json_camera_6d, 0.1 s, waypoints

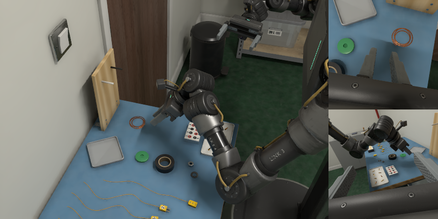R 246 -235 1255, -49 66 -57, -87 -38 31, 110. L -28 30 1196, -62 52 58, 21 -61 77, 26. Camera 946, 0 -71 -70
{"right": {"position": [0.246, -0.235, 1.255], "rotation": [0.013, -0.646, -0.763, -0.871, -0.382, 0.309], "gripper": 0.110}, "left": {"position": [-0.028, 0.030, 1.196], "rotation": [-0.754, -0.597, -0.272, 0.207, -0.610, 0.765], "gripper": 0.026}}

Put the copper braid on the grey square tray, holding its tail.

{"right": {"position": [0.246, -0.235, 1.254], "rotation": [0.013, -0.646, -0.763, -0.871, -0.382, 0.308], "gripper": 0.110}, "left": {"position": [-0.029, 0.020, 1.214], "rotation": [-0.785, -0.544, -0.297, 0.176, -0.655, 0.735], "gripper": 0.026}}
